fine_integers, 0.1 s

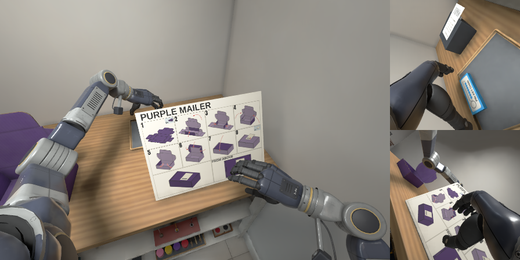R 368 -59 143, 37 65 -66, 2 70 71, 60, tips 15 10 124, 21 85 126, 4 85 125, -12 86 121, -27 87 109. L 683 366 87, 32 17 -93, -48 88 0, 96, tips 15 20 119, 20 -109 123, 4 -113 121, -13 -114 118, -28 -109 99. Base. Head 12 44. Camera 114 18 574, 70 15 -70, 21 -98 0
36843,-5912,14285,2386,25774,10652,6017,1531,961,12434,2073,8469,12562,431,8487,12524,-1233,8585,12119,-2727,8730,10934,68275,36646,8673,-6800,26909,1304,9600,1504,1957,11923,2047,-10936,12267,353,-11344,12129,-1263,-11403,11773,-2776,-10867,9925,0,0,0,2088,7664

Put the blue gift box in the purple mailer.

36811,-5905,14293,2380,25772,10659,5992,1536,930,12435,2077,8487,12562,430,8505,12520,-1234,8620,12114,-2739,8732,10933,70511,36509,6670,-6433,26913,1228,9600,1507,1975,11915,2111,-11298,12044,358,-11348,12123,-1257,-11407,11769,-2831,-11077,9761,-1,1,1,2084,7665
